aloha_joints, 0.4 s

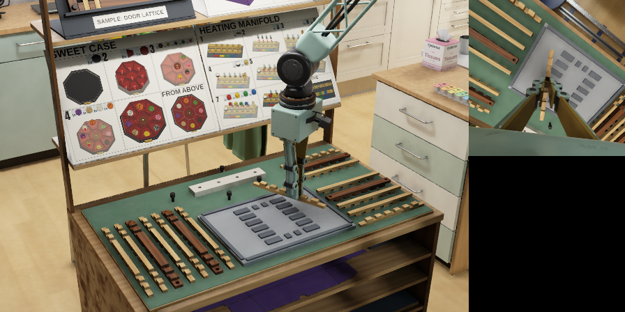R joints -36 36 107 -1 37 11, 624 433 89, 0 -1 -100, -43 90 -1, 11. Torso joints 87. Base. Camera -620 1306 950, 78 -43 -45, -49 -87 0
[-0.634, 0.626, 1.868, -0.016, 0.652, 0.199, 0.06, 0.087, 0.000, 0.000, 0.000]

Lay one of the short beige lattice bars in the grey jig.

[-0.721, 0.649, 1.818, -0.003, 0.681, 0.577, 0.00, 0.087, 0.000, 0.000, 0.000]
